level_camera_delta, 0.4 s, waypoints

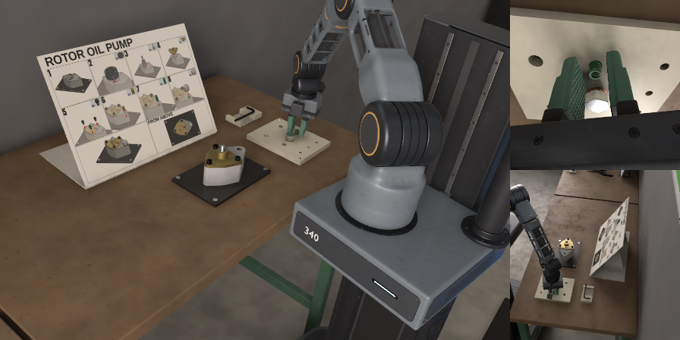R 200 703 1311, 0 100 1, 92 1 -38, 24. Base. Camera 737, 6 55 84, 99 -11 0

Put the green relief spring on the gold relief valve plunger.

R500500500500500500476 B500500500
